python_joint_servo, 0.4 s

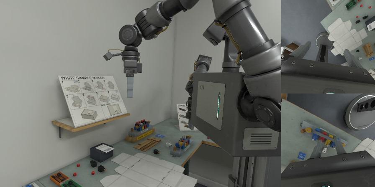R joints 40 132 -123 125 -14 -3 69, -48 -589 189, 0 0 -100, 0 100 0, 39. L joints 155 -6 -135 96 -27 59 -160, 456 9 531, 0 0 -100, 0 -100 0, 110. Torso joints 847. Camera 467 640 605, -8 -99 -12, -100 8 3
right.servo_j([0.703, 2.310, -2.142, 2.190, -0.241, -0.054, 1.198])
right.gripper.move(0.039)
left.servo_j([2.698, -0.108, -2.355, 1.676, -0.471, 1.024, -2.786])
left.gripper.move(0.110)
torso.move(0.847)

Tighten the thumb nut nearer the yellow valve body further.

right.servo_j([0.696, 2.226, -2.119, 2.258, -0.236, -0.180, 0.529])
left.servo_j([2.698, -0.107, -2.354, 1.679, -0.470, 1.021, -2.785])
torso.move(0.848)
